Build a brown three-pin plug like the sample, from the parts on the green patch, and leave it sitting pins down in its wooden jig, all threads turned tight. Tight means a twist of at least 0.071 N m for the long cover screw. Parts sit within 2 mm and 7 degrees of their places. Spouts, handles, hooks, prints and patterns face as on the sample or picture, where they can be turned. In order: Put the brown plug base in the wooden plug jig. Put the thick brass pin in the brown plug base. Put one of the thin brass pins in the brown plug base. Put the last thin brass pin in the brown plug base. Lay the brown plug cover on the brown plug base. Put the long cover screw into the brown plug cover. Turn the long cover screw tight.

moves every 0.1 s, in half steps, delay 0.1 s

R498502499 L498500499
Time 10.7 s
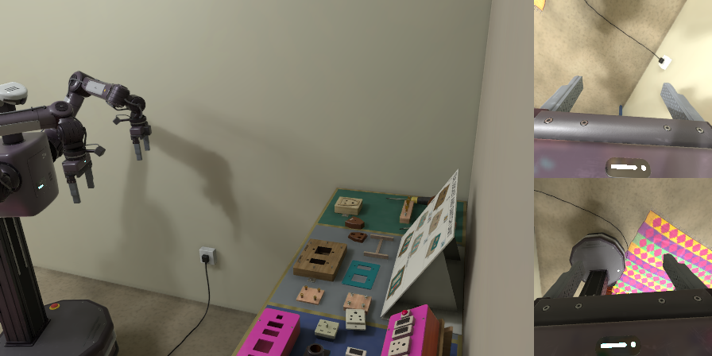C522 R337652612500600500497500400110e263585585 L359657721500600500503500600110e291586758

R497500497 L498498499
R497494497e518490512 L495494497e511498495
R497486497e518482512 L495486497e512490497
R495478497e518474512 L497478497e512484497
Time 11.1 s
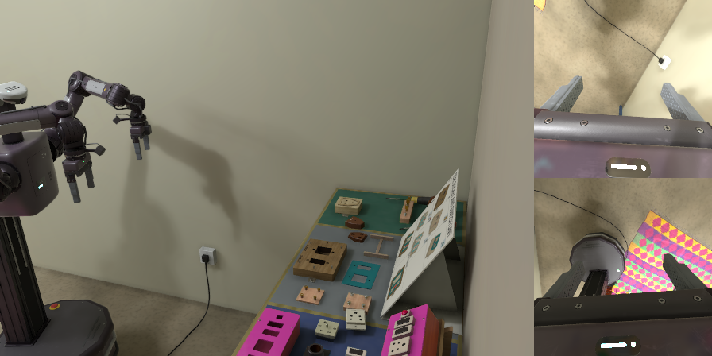C522 R337651612500600500497500400110e263585585 L359655721500600500503500600110e291585758

R495472497e518468512 L498472499e511476495
R498466499e518460512 L498466499e511470495
R498460499e518456513 L497460497e511466495
R497454497e517454516 L495454497e510464493
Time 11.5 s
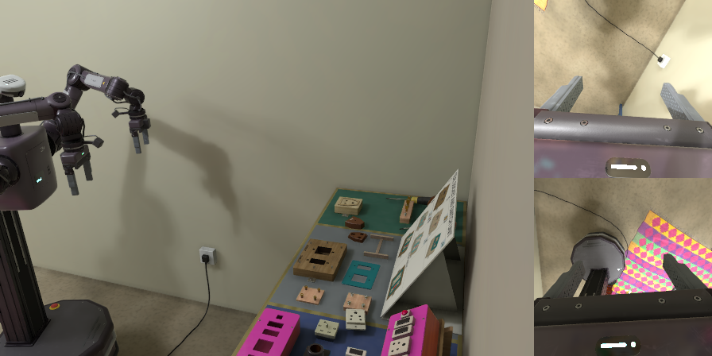C522 R337643612500600500497500400110e263578585 L359648721500600500503500600110e291578758

R497452497e518452518 L495450497e509462489
R495454497e517454516 L497454497e510462491
R497458497e519454515 L497458497e510464493
R497460497e518456513 L497460497e511466495
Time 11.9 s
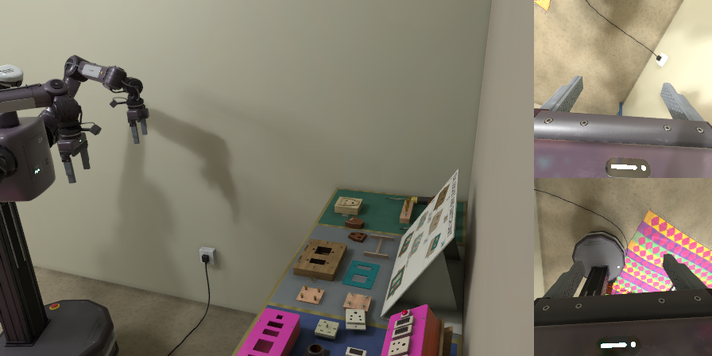C522 R336633612500600500497500400110e262568586 L359638721500600500503500600110e291569758

R497460497e518456513 L497460497e513466494
R497460497e518456513 L497460497e513466494
R498462499e520456513 L496462499e511466495
R496462499e520456513 L496462499e511466495
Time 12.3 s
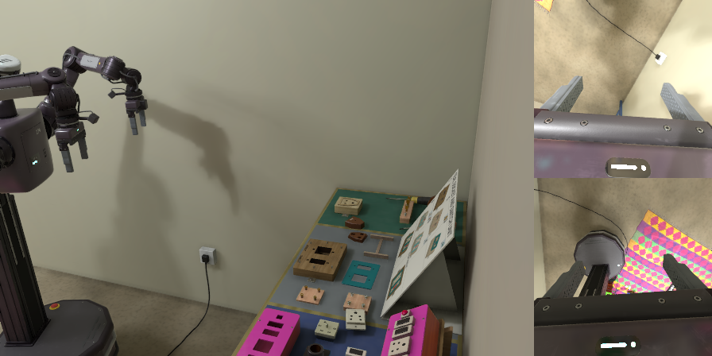C522 R337624612500600500497500400110e262559586 L359628721500600500503500600110e291560757

R495462497e520458511 L497462497e513466494
R497460497e518456513 L497460497e513466494
R497462497e521456515 L497460497e513466494
R497462497e520456513 L495462497e513466494
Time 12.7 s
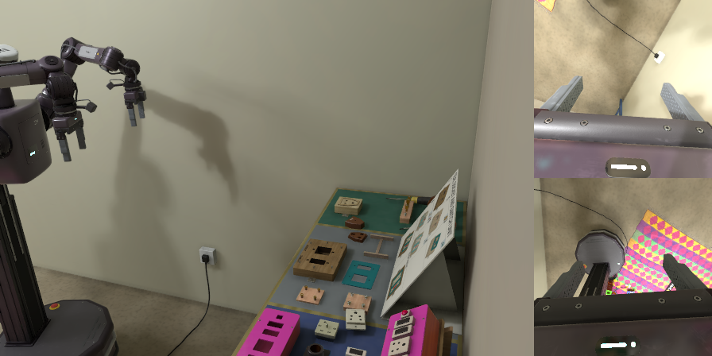C522 R337615612500600500497500400110e262550586 L359620721500600500503500600110e291551758

R497460497e520456513 L495460497e511466495
R495460497e520456513 L497460497e512466492
R495462497e520456513 L497460497e513466494
R497460497e519454515 L495460497e513466494
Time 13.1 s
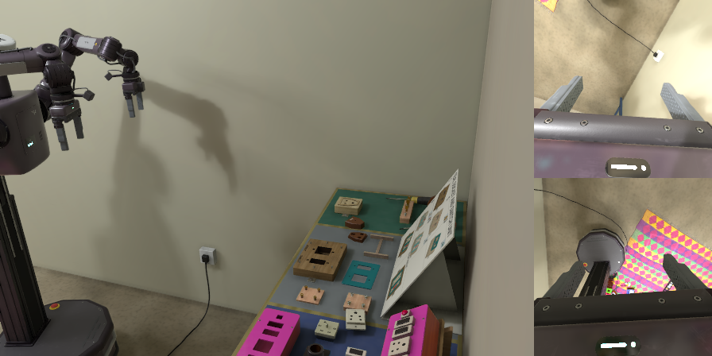C522 R337606612500600500497500400110e262541586 L359611721500600500503500600110e291542758

R497460497e521454515 L495460497e511466495
R497458497e521456515 L495460497e510464493
R495460497e520456513 L497460497e512466492
R495460497e521456515 L497460497e512466492
